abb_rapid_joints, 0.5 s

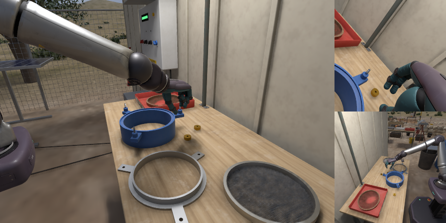R joints 69 38 52 97 29 17 -71, 611 -186 921, 30 6 -95, 93 19 31, 26, tips 15 26 125, 24 68 125, 7 67 125, -10 41 66, -22 40 59. Torso joints 556. Base. Camera 243 -674 1162, 50 77 -39, 83 -56 -4
MoveAbsJ [68.7,37.6,51.7,97.1,28.7,16.5,-71.0], vmax, fine, tool0;
g_MoveTo 26.5;
Set_thumb [14.8,26.0,124.7];
Set_index [23.9,67.5,125.1];
Set_middle [6.5,67.4,125.1];
Set_ring [-9.8,40.6,66.0];
Set_little [-21.7,39.6,59.2];
Set_torso [556.3];
Set_base [0.0,0.0,0.0];

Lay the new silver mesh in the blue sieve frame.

MoveAbsJ [73.7,37.7,42.7,89.4,26.7,23.2,-67.4], vmax, fine, tool0;
g_MoveTo 26.6;
Set_thumb [14.8,25.5,124.6];
Set_index [23.3,67.9,125.4];
Set_middle [5.7,67.6,125.3];
Set_ring [-9.8,40.3,65.4];
Set_little [-20.8,39.7,58.8];
Set_base [0.0,0.1,0.0];
